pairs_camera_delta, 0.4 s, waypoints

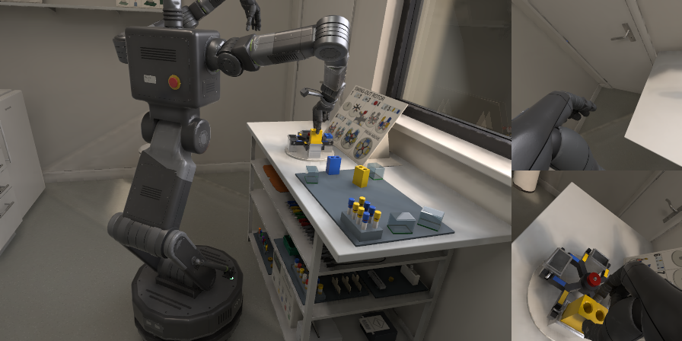R 254 -172 1388, -4 91 41, -6 -41 91, 13, tips 15 26 124, 15 65 125, 7 45 63, -10 42 56, -22 41 51. L -12 -655 1527, -4 91 41, -41 36 -84, 96, tips 15 12 123, 21 -106 124, 4 -106 125, -13 -107 122, -28 -104 102. Base. Camera 1367, 4 -91 -41

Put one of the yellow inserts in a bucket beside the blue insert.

R: position x=-2 y=+35 z=+16 grip=-13 thumb thumb_x=+1 thumb_y=+10 thumb_z=-2 index index_x=+2 index_y=-9 index_z=-2 middle middle_x=+0 middle_y=+0 middle_z=+0 ring ring_x=+0 ring_y=+0 ring_z=+0 little little_x=+1 little_y=-1 little_z=+1 | L: position x=+0 y=+0 z=+0 | base forward=+0 left=+0 turn_left=+0.0
